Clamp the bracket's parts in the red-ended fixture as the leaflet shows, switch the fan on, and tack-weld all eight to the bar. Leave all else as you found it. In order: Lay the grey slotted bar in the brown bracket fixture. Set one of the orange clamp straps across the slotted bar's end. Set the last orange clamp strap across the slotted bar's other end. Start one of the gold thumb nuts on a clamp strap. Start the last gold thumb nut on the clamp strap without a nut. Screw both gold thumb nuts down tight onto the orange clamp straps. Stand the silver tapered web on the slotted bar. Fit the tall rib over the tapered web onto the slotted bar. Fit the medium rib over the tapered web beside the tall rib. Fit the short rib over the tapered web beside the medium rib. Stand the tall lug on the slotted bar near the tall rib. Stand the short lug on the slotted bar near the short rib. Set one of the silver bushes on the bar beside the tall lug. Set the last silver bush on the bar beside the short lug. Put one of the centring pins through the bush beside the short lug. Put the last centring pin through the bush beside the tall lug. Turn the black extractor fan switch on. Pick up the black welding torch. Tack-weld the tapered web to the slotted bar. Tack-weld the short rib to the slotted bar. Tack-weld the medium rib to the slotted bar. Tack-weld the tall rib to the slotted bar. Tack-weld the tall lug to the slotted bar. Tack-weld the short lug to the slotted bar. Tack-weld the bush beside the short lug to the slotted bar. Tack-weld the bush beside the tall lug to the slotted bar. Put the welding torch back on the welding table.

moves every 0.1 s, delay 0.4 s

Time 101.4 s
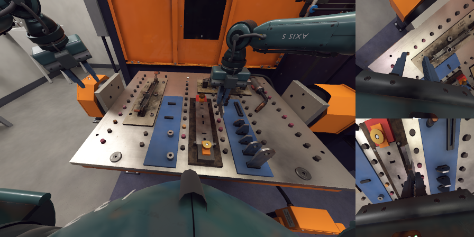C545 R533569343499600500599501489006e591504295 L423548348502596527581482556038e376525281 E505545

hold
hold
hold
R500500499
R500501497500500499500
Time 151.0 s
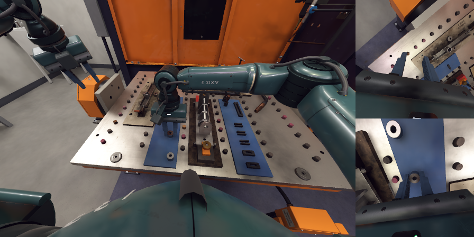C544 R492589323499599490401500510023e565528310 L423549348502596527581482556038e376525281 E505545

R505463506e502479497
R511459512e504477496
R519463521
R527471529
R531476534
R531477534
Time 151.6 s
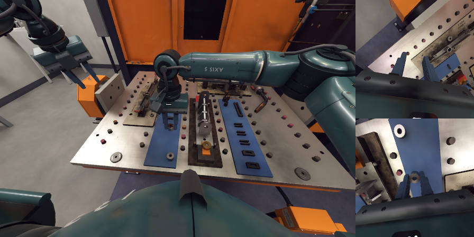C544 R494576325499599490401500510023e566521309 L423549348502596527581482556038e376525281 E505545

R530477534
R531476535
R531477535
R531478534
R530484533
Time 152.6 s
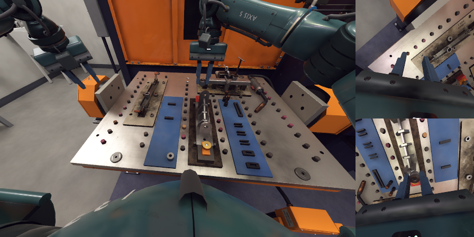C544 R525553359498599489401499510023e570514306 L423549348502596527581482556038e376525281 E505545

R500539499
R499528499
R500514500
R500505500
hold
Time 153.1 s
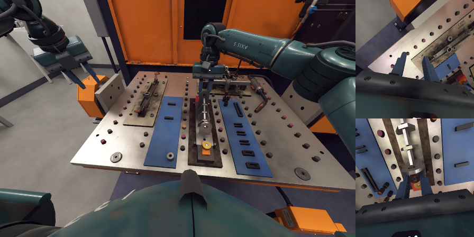C544 R527577362499599489401501510023e573525308 L423549348502596527581482556038e376525281 E505545

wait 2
R500501500
R500503500500500501500
R500505500
R499504500
R499504500
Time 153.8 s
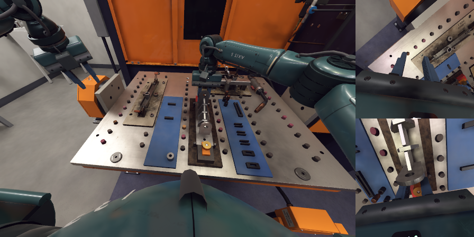C544 R527580362499599490401500510023e573527308 L423549348502596527581482556038e376525281 E505545

R500504500501500500500
R500505500
R500504500
hold
R500501500
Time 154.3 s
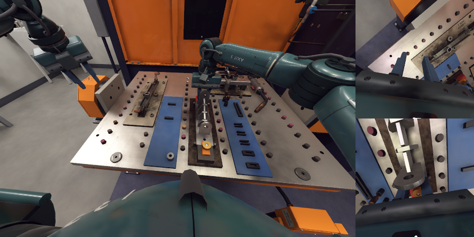C544 R526582362499600490401500510023e574528308 L423549348502596527581482556038e376525281 E505545

hold
hold
R500501500500500500515
hold
hold
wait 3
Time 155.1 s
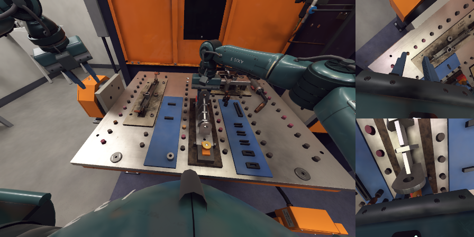C544 R526583362498600490401499510032e574529308 L423549348502596527581482556038e376525281 E505545

R500492500
R500479500
R500465500
R500454500e494474497
R498449497
R494451490
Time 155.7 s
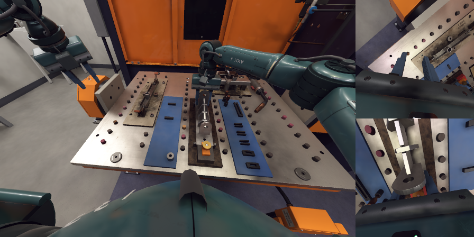C544 R526581362498600490401499510038e574527308 L423549348502596527581482556038e376525281 E505545

R488469478501500500500
R481494466
R477512458501500500500
R475519455501500500500
R475520455501500500500
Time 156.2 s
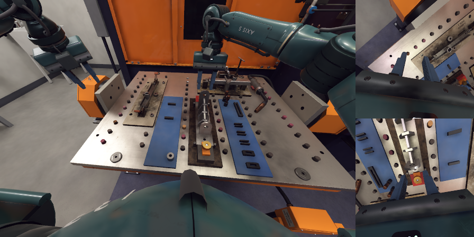C544 R524557357498600491401499510038e573515306 L423549348502596527581482556038e376525281 E505545

R475520455501500500500
R475519455501500500500
R475519455501500501500e497500501
R475519455501500501500
R475519455501500500500
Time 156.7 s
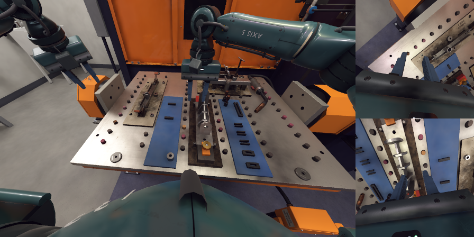C544 R513564337499600494401500510038e579517305 L423549348502596527581482556038e376525281 E505545

R475519455501500500500
R475519455501500500500
R480519463501500500500
R487520476
R494516489500500501500
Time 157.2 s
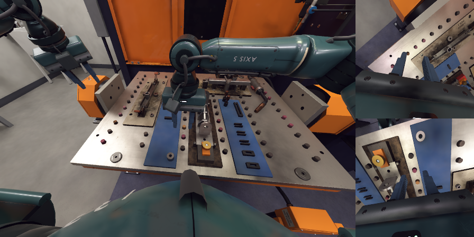C544 R499575311499600497401500510038e574517306 L423549348502596527581482556038e376525281 E505545

R498508496500500501500
hold
hold
R500507500
R501514500501500499500
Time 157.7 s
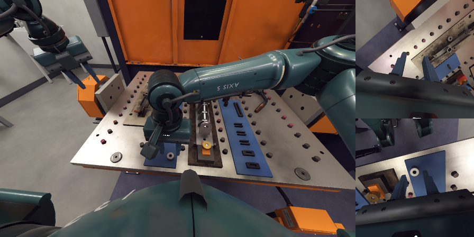C544 R492583299499600498401499510038e567520308 L423549348502596527581482556038e376525281 E505545

R501517500
R500514500
R500509500
hold
hold
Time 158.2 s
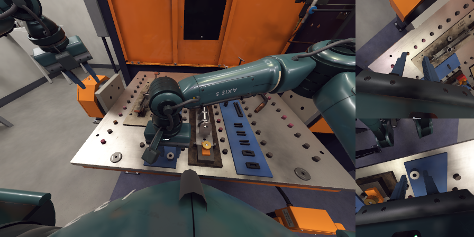C544 R493587299500600499401500510038e567522309 L423549348502596527581482556038e376525281 E505545

R500499500500500500462
hold
hold
hold
hold
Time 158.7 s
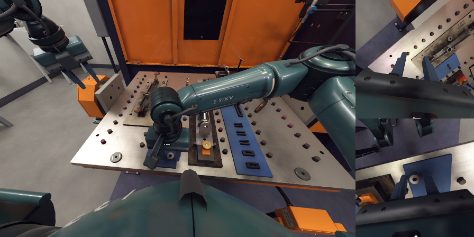C544 R493590299500600499401500510038e567523309 L423549348502596527581482556038e376525281 E505545

hold
R501498500
R502488501e503491498
R505476503e508485496
R518472509e522485493
R532474515
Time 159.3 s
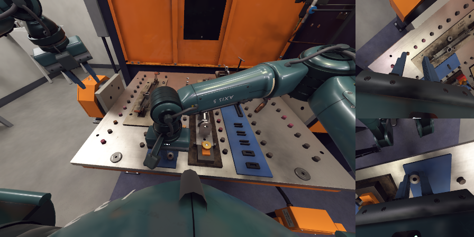C544 R493589299500600499401500510023e567523309 L423549348502596527581482556038e376525281 E505545

R542480519
R545485521
R546491521
R543497520
R530508514
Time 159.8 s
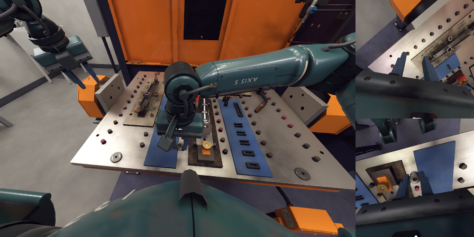C544 R507577306499600499401500510023e580517305 L423549348502596527581482556038e376525281 E505545

R514516507
R504513502
R501506500500500500500
hold
hold
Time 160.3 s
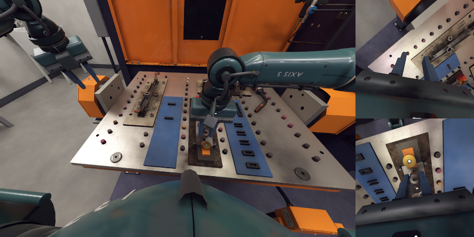C544 R522579313500600499401500510023e596520298 L423549348502596527581482556038e376525281 E505545

hold
R499502500
R499504500
R499505500499500500500
R499505500
R500506500
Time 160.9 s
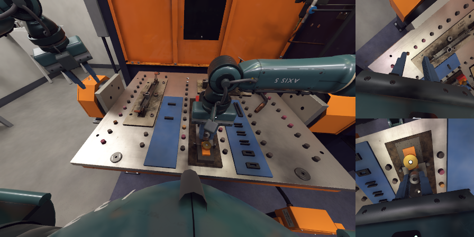C544 R522580313500600499401500510023e596521298 L423549348502596527581482556038e376525281 E505545

R500505500
R500503500
R500500500
hold
hold
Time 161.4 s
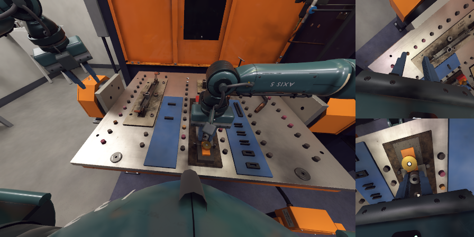C544 R522583313500600499401500510023e596523299 L423549348502596527581482556038e376525281 E505545

hold
hold
hold
R500500500500500500515
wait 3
R500497500
R500487500
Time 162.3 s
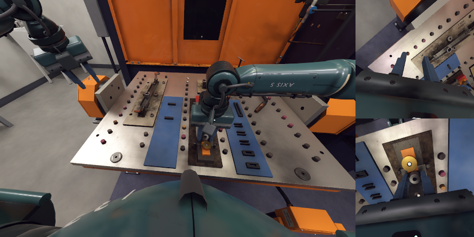C544 R522583313500600499401500510038e596523299 L423549348502596527581482556038e376525281 E505545

R500474500
R500461501
R503456505500500500490
R511466517
R520481530
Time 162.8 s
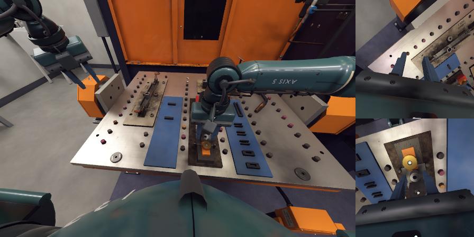C544 R522575313500600499401500510038e596521298 L423549348502596527581482556038e376525281 E505545

R526496539
R527504541e509506496
R528508542e506507498
R528508543501500500500e503507500
R528509543e500507502
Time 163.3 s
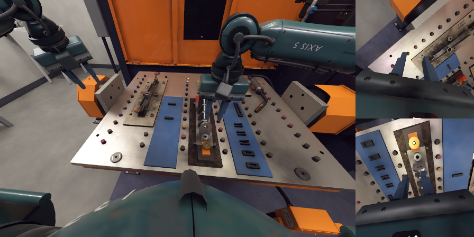C544 R531564326499600498401499510028e598517295 L423549348502596527581482556038e376525281 E505545

R528508542
R528508542
R527508543
R527509543
R525508540
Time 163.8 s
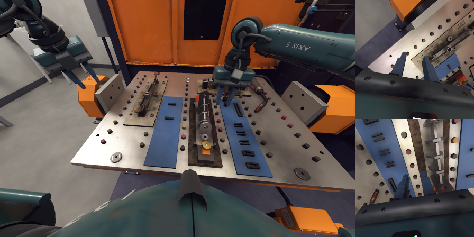C544 R545568348498600498401499510028e599520296 L423549348502596527581482556038e376525281 E505545

R520507531
R513507520
R506504510
hold
hold
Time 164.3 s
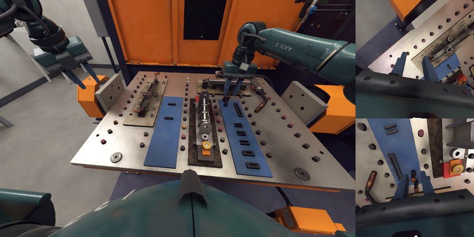C544 R558572367498600498401498510028e592524301 L423549348502596527581482556038e376525281 E505545

hold
hold
R499509501
R498517501
R498522501
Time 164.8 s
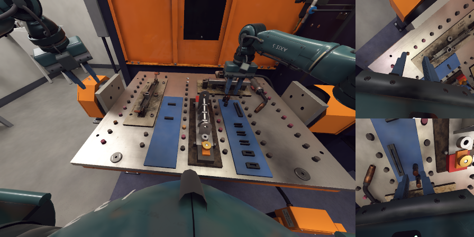C544 R558573369499600499401499510028e591524302 L423549348502596527581482556038e376525281 E505545

R499518500
R500512500
hold
hold
R500499500500499500472
hold
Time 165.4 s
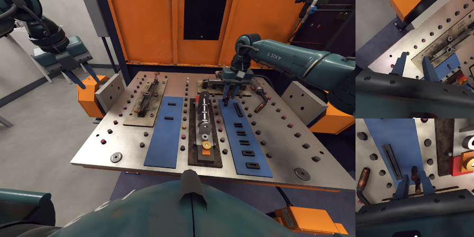C544 R558581369499600499401499510028e591528302 L423549348502596527581482556038e376525281 E505545

hold
hold
hold
hold
R500499500
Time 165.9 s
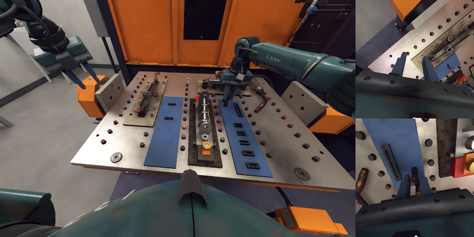C544 R558581369499600499400499510014e591528302 L423549348502596527581482556038e376525281 E505545

R500493500
R500486500
R499483500
R499483499
R499480498
R497474494
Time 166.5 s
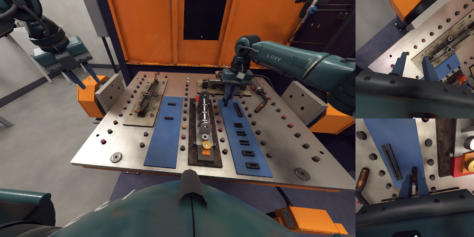C544 R558578369499600499400499510014e591527302 L423549348502596527581482556038e376525281 E505545

R488474482500501500500
R480478469
R475484461e516489488
R473487458e513488489
R472489457
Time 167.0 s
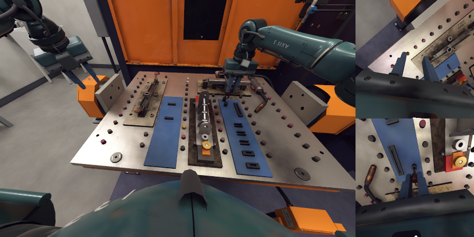C545 R556567366499600499401499510014e592522301 L423549348502596527581482556038e376525281 E505545

R472489457
R472489457
R472489457
R472489457
R471490457
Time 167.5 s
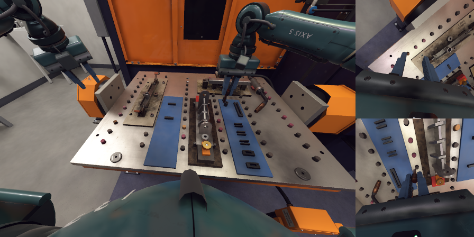C544 R541559342499600500401499510014e598516296 L423549348502596527581482556038e376525281 E505545

R471491458e493488500
R473496460e492488501
R480514470e495499503
R489533482e499511505
R495537493
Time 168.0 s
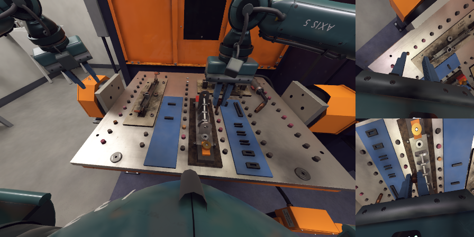C544 R528554322499600500401499510014e597511295 L423549348502596527581482556038e376525281 E505545

R498527498
R499514500
hold
hold
hold
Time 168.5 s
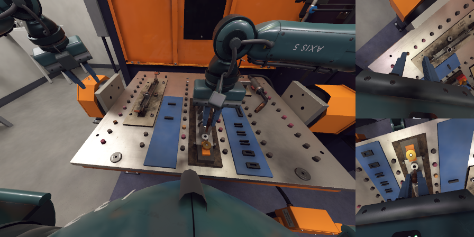C544 R522566314499600499401499510014e595515297 L423549348502596527581482556038e376525281 E505545

R501501500
R502503499
R502505499
R501505500
R500506500
R500506500
R500506500
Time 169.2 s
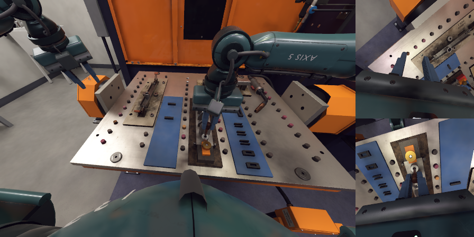C544 R522568313499600499401499510014e596516297 L423549348502596527581482556038e376525281 E505545

R500505500
R500505500
R500505501
R500506500
R500506500
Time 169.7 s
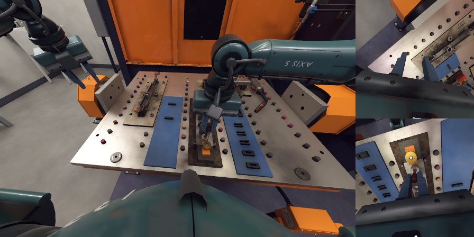C544 R522571313499600499401499510014e596518297 L423549348502596527581482556038e376525281 E505545

R500506500
R500505500
R500505500
R500505500
R500506500
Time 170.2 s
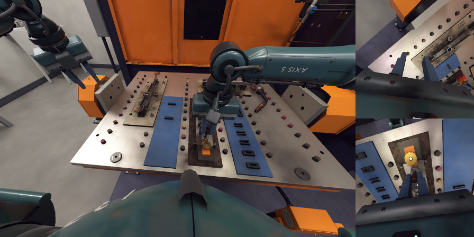C544 R522575314499600499401499510014e596519298 L423549348502596527581482556038e376525281 E505545

R500506500
R500506500
R500505500
R500504500
hold
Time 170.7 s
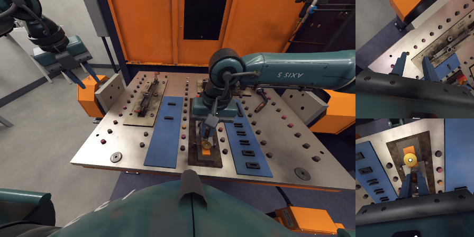C544 R522577314499600499401499510014e596521298 L423549348502596527581482556038e376525281 E505545

hold
R500500500
hold
hold
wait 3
R500500500500500500515
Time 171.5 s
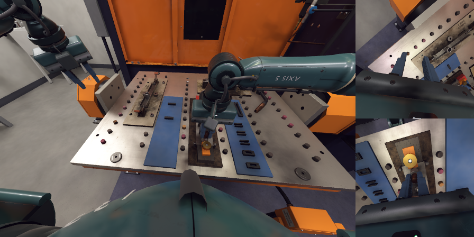C544 R522578314499600499401499510014e596521298 L423549348502596527581482556038e376525281 E505545

hold
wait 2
R500493500
R500481500
R501469502501502500500
R503463505500506500500
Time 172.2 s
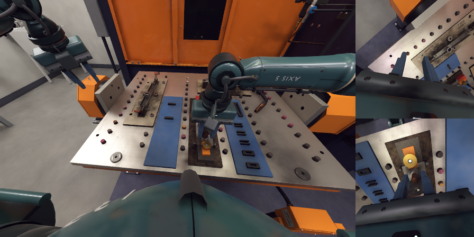C544 R522578313499600499401499510029e596521298 L423549348502596527581482556038e376525281 E505545

R506470511500514500500
R510487517500522500500
R513499524500530500500
R517504529500537500500e504499497
R519505534500542499500e503497497
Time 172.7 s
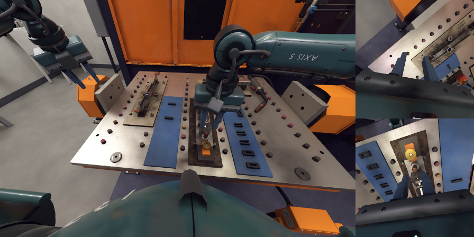C544 R524564317499600500403499524029e597515296 L423549348502596527581482556038e376525281 E505545

R521505538500547499500e501498499
R522505540500550500500
R523505540501551500500
R524505540501551499500
R523505540501551499500
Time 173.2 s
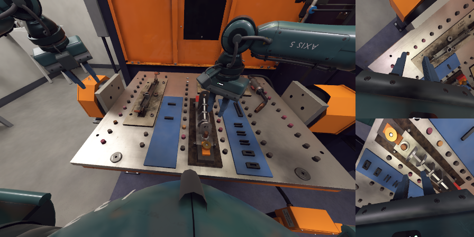C544 R532565332500600499437500578029e598514295 L423549348502596527581482556038e376525281 E505545

R523505541500550500500e489500506
R523505541501551500500
R522504540501550500500
R521504538501548499500
R520504535501544499500
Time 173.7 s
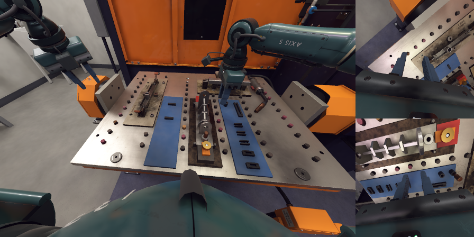C544 R544568353500600499525501597029e595515297 L423549348502596527581482556038e376525281 E505545

R517503530501538500500
R514503525501532500500
R511502521501526499500
R508502516501519499500
R505502511501513500500
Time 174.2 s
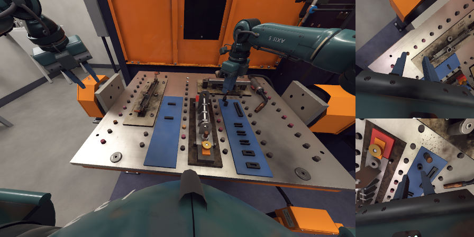C544 R555570372499600499588501547029e585518303 L423549348502596527581482556038e376525281 E505545

R503503506500507500500
R501502502500503500500
hold
hold
hold
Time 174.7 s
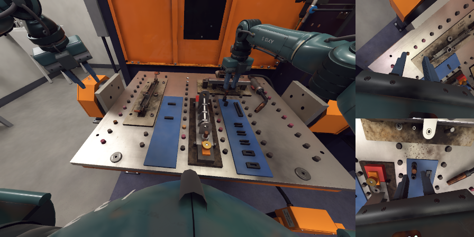C544 R559572379499600499599501516029e577521306 L423549348502596527581482556038e376525281 E505545

R499509501
R498519501501500500500
R499524501
R500520500
R500512500
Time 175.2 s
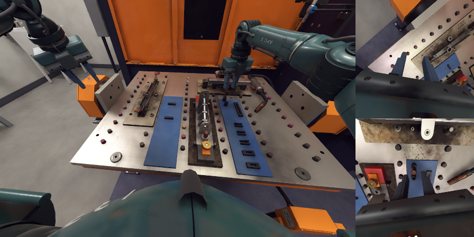C544 R559573379500600500599501516029e577521307 L423549348502596527581482556038e376525281 E505545

hold
hold
R499500500500500500471
hold
hold
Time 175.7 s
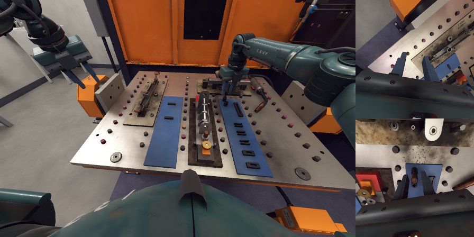C544 R559581380500600500599500515029e578525307 L423549348502596527581482556038e376525281 E505545

hold
hold
hold
R500499500
R500493500
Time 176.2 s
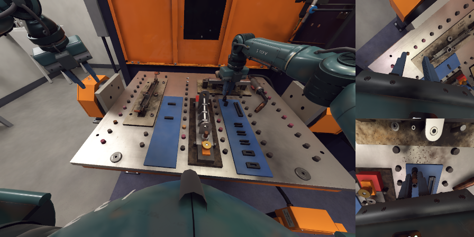C544 R559581380500600500599500515014e578525307 L423549348502596527581482556038e376525281 E505545

R500486500
R500483500
R500483499
R497480498
R492477496500502500500
R478481489500505500500
R465490481500508500500
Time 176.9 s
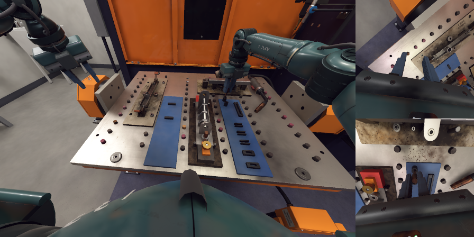C544 R559575379500600500599500516014e578522306 L423549348502596527581482556038e376525281 E505545

R458497477500509501500e504486496
R457500477500510501500e500489497
R456501477499510501500
R458501478499509500500
R466500482500507500500
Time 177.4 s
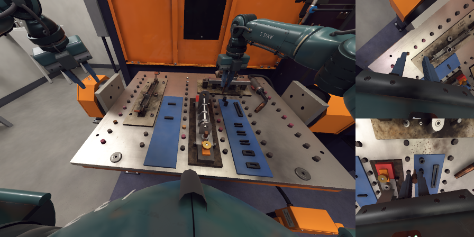C544 R546567373500600501600500506014e579516305 L423549348502596527581482556038e376525281 E505545

R476500487500505501500
R488500493500503501500
hold
hold
hold
